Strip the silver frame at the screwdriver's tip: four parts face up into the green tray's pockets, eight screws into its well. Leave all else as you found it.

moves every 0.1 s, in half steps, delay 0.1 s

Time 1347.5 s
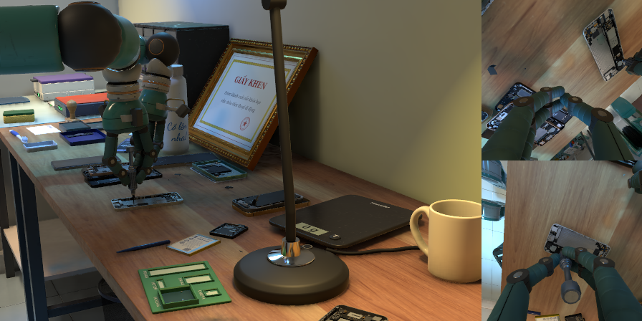C514 R444584550500600499571500571003t500491645i512509646m488513645e447514477 L447583587480595477467471410000t500506645i512496646m488497646e385523614

R500500498t500515492i500494497m500482492
Rt500514493i500495497m500483492
R500502498
R500504500m500483493
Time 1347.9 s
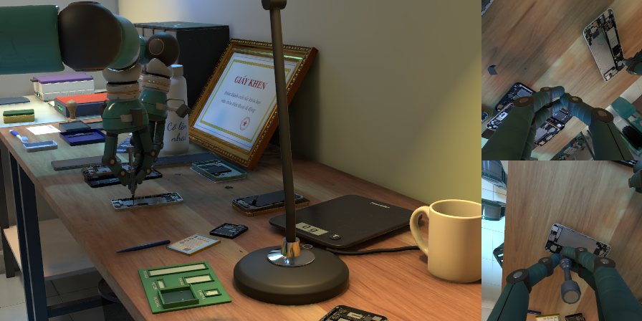C514 R444584550500600499571500571004t500490645i512509646m488513645e447514476 L447583587480595477467471410000t500506645i512496646m488497646e385523614

hold
R500504500t500515492i500493497m500482492
Rt500518491i500492497m500480491
Rt500520490i500490496m500479490
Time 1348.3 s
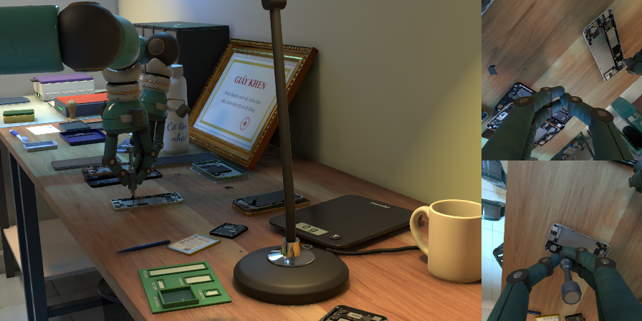C514 R444584550500600500571500571003t500491645i512509646m488513645e447514477 L447583587480595477467471410000t500506645i512496646m488497646e385523614

Rt500520489i500489496m500478490
hold
hold
hold
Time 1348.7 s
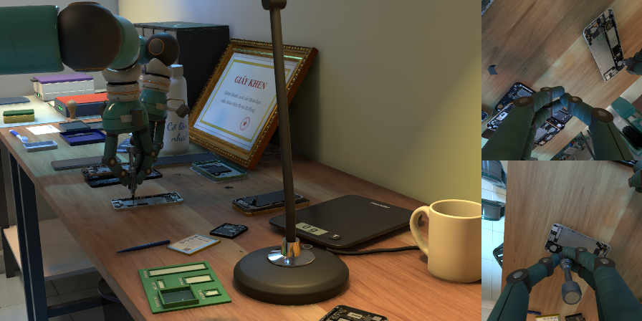C514 R444584550500600500571500571003t500491645i512509646m488513645e447514477 L447583587480595477467471410000t500506645i512496646m488497646e385523614

hold
hold
hold
hold
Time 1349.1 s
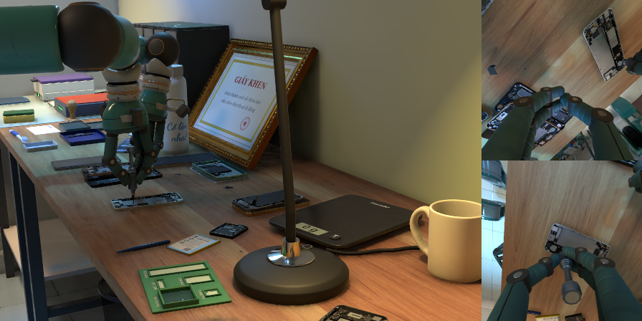C514 R444584550500600500571500571003t500491645i512509646m488513645e447514477 L447583587480595477467471410000t500506645i512496646m488497646e385523614

hold
hold
hold
R500504498500470502500
R500504498500438502500
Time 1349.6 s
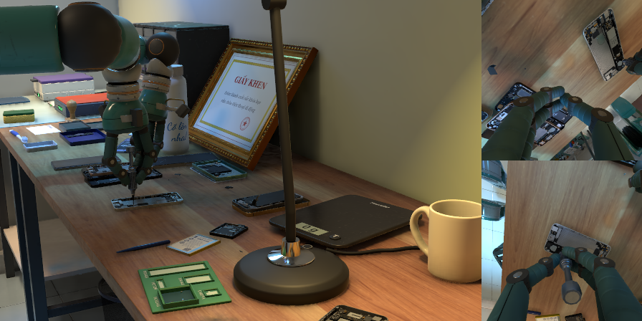C514 R444584550500600500571500571003t500491645i512509646m488513645e447514477 L447583587480595477467471410000t500506645i512496646m488497646e385523614

R499504496500416500500e500498498
R499504496500402500500
R501504496500396500500
R504504497498394500500e500500500
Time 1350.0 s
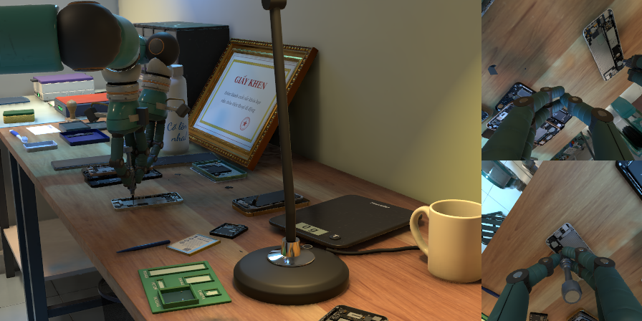C514 R444584549500600500512500599003t500491645i512509646m488513645e447514475 L447583587480595477467471410000t500506645i512496646m488497646e385523614

R504504497498394500500
R504504497500396500500
R504504497500396500500e501500494
R504504497500402500500
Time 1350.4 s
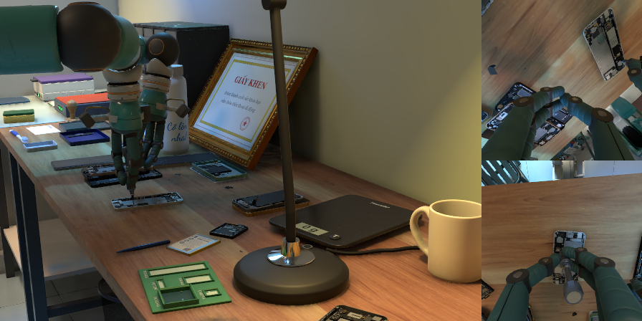C514 R445584549500600500440500580003t500491645i512509646m488513645e447514475 L447583587480595477467471410000t500506645i512496646m488497646e385523614

R504504497498436500500
R502504500
hold
R500504500500500500500
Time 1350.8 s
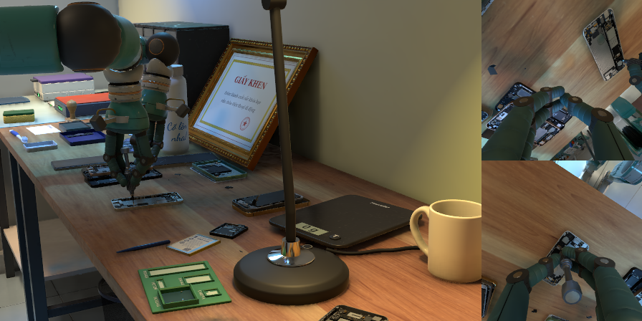C514 R445584549500600500415500552003t500491645i512509646m488513645e447514475 L447583587480595477467471410000t500506645i512496646m488497646e385523614

hold
hold
hold
hold
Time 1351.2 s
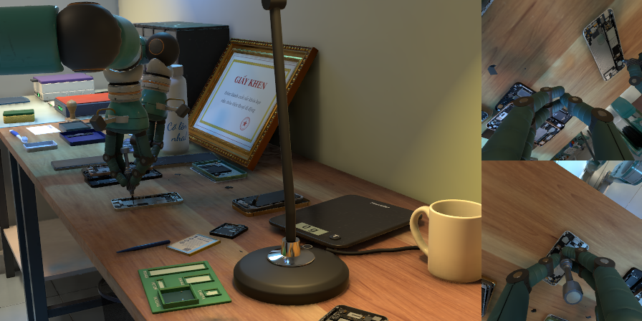C514 R445584549500600500415500552003t500491645i512509646m488513645e447514475 L447583587480595477467471410000t500506645i512496646m488497646e385523614

hold
hold
hold
hold
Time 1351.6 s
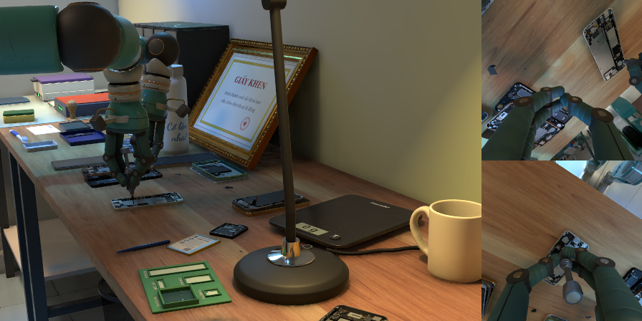C514 R445584549500600500415500552003t500491645i512509646m488513645e447514475 L447583587480595477467471410000t500506645i512496646m488497646e385523614

hold
R502504500500470502500
R504504499500440502500
R504504499500416500500e500498500
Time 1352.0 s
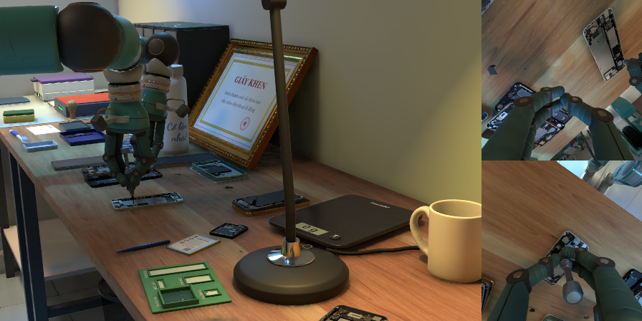C514 R445584549500600500411500545003t500491645i512509646m488513645e448514475 L447583587480595477467471410000t500506645i512496646m488497646e385523614

R504504499500404500500
R502504502500398500500
R502504502500396500500e499500506
R503504504498396500500
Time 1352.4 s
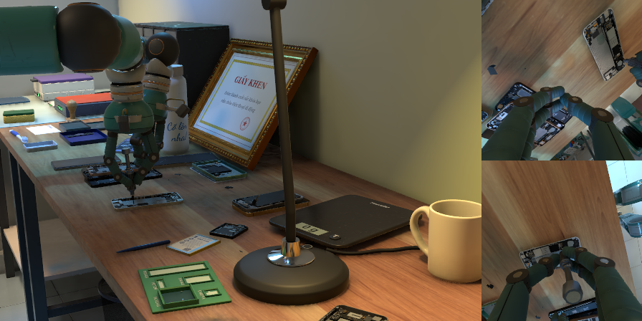C514 R446584549500600500404500471003t500491645i512509646m488513645e447514475 L447583587480595477467471410000t500506645i512496646m488497646e385523614

R503504504500396500500
R503504504500396500500
R500504502500402500500e501498504
R500504502500438500500
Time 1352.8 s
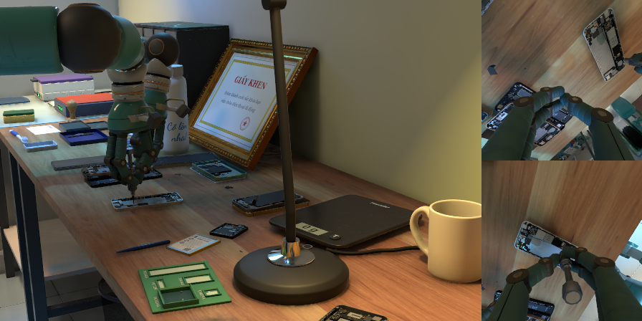C514 R447584550500600500443500418003t500491645i512509646m488513645e447515476 L447583587480595477467471410000t500506645i512496646m488497646e385523614

hold
R500504500500496500500
hold
hold
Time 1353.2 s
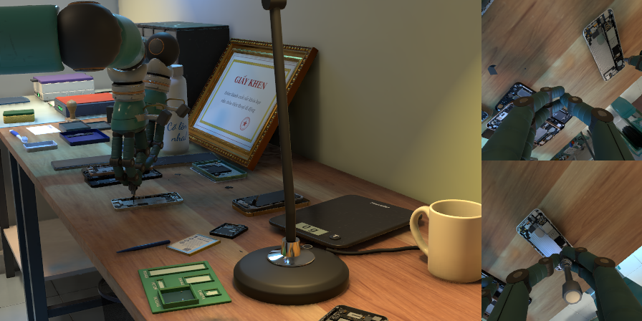C514 R447584550500600500468500405003t500491645i512509646m488513645e447514476 L447583587480595477467471410000t500506645i512496646m488497646e385523614

hold
hold
hold
hold
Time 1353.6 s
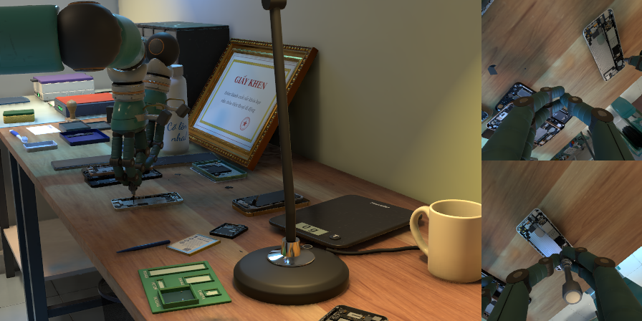C514 R447584550500600500468500405003t500491645i512509646m488513645e447514476 L447583587480595477467471410000t500506645i512496646m488497646e385523614

hold
hold
hold
hold
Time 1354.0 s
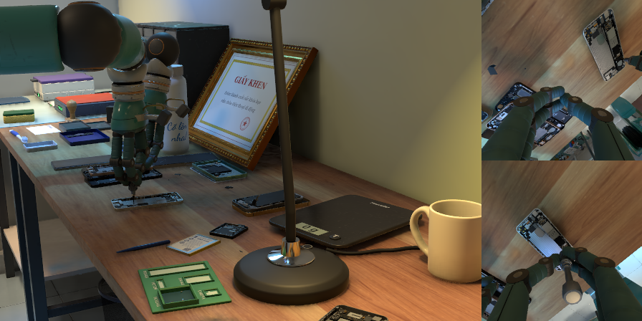C514 R447584550500600500468500405003t500491645i512509646m488513645e447514476 L447583587480595477467471410000t500506645i512496646m488497646e385523614

hold
hold
R500500500
R500496500
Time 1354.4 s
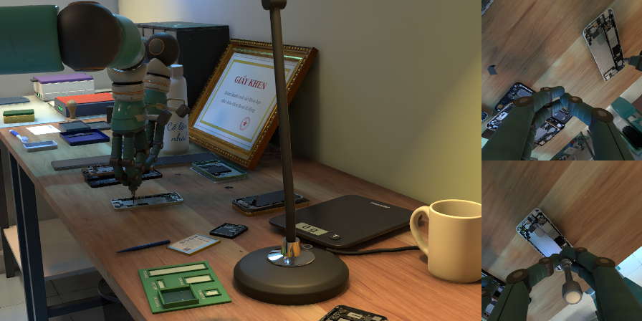C514 R446584550500600500468500405003t500491645i512509646m488513645e447514476 L447583587480595477467471410000t500506645i512496646m488497646e385523614

R500488500
R500480500500508500500t500514493i500494497m500481491
R500486498500544500500t500513494m500482492
R499496496500580500500
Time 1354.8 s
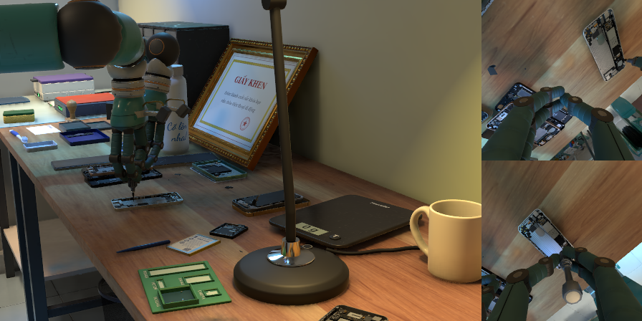C514 R446581550500600500463500407003t500490645i512509646m488513646e447513476 L447583587480595477467471410000t500506645i512496646m488497646e385523614

R499500496500600500500i500494498
R499500496500604500500t500516492i500493497m500481491e500494498
R499500496500604500500t500518491i500491496m500479490
R498498498500602500500t500520489i500489495m500478489
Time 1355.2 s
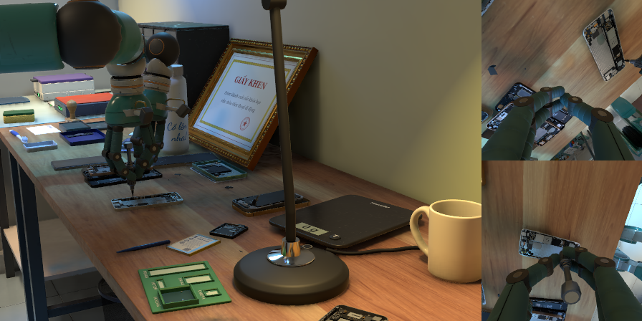C514 R446581549500600500410500456004t500490645i512509646m488513645e447512475 L447583587480595477467471410000t500506645i512496646m488497646e385523614

R496500499500604500500
R496500499500604500500e500494500
R496500499500604500500
R498500500500604500500
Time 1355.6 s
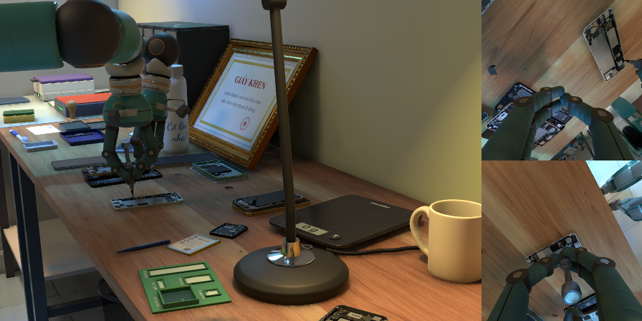C514 R446581549500600500405500530003t500491645i512509646m488513645e447512475 L447583587480595477467471410000t500506645i512496646m488497646e385523614

R498500500500602500500
R496500501500604500500e500498500
R496500503500604500500
R496500503500604500500e499492506
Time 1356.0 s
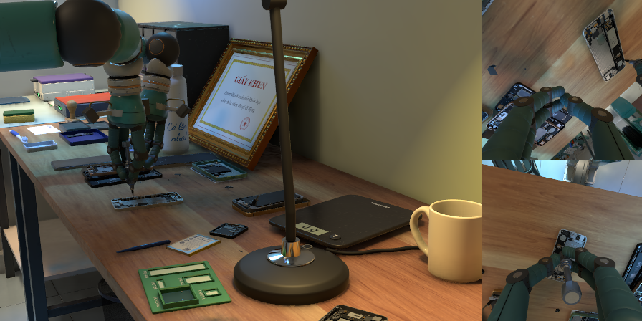C514 R445581549500600500452500588003t500491645i512509646m488513645e447512475 L447583587480595477467471410000t500506645i512496646m488497646e385523614

R498500502500604500500
R498500502500604500500
R499500504500604500500
R501498504500604500500e499494506
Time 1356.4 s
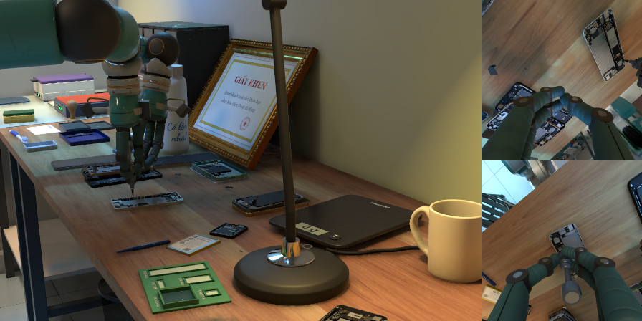C514 R444581549500600499516501599003t500491645i512509646m488513645e447511476 L447583587480595477467471410000t500506645i512496646m488497646e385523614

R501500504500604500500
R501500504502604500500
R500502502502604500500
R502500502500596498500
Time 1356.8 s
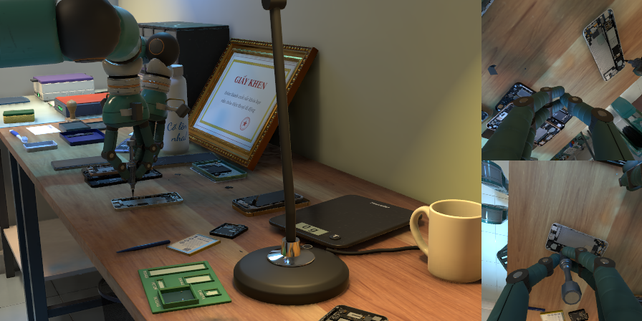C514 R445581550499600500586500552003t500491645i512509646m488513645e447511476 L447583587480595477467471410000t500506645i512496646m488497646e385523614

R502500502500560500500e499492506
R500498502500522500500
Rt500518491i500492496m500479490
Rt500513494i500495498m500482492
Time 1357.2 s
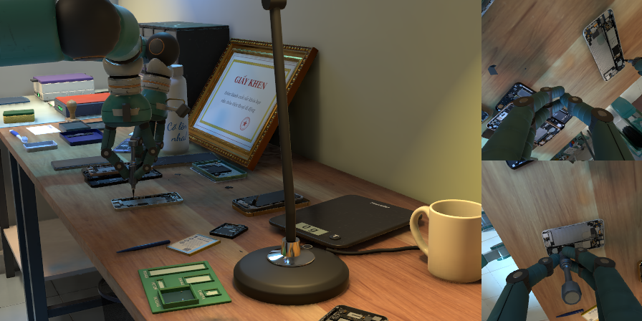C514 R445581550500600500598500517003t500491645i512509646m488513645e447510477 L447583587480595477467471410000t500506645i512496646m488497646e385523614

R500500500500500500500
R500500500t500514494
hold
hold
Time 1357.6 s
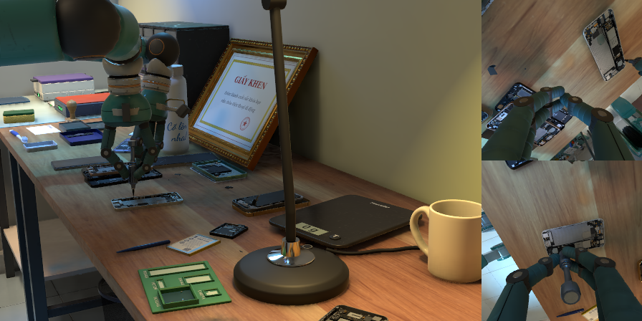C514 R445581550500600500598500517004t500490645i512509646m488513645e447510477 L447583587480595477467471410000t500506645i512496646m488497646e385523614

hold
hold
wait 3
R502500500500544500500
R502500502500588500500
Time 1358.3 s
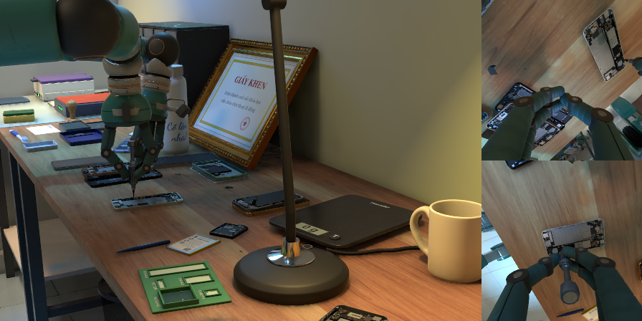C514 R445581550500600500600500506004t500490645i512509646m488513645e447510477 L447583587480595477467471410000t500506645i512496646m488497646e385523614

R504500501500604500500t500515493i500494498
R504500501500604500500t500518491i500492497m500480491
R504500501500606500500t500520490i500490496m500478490e500494500
R502500500500600500500t500521489m500478489
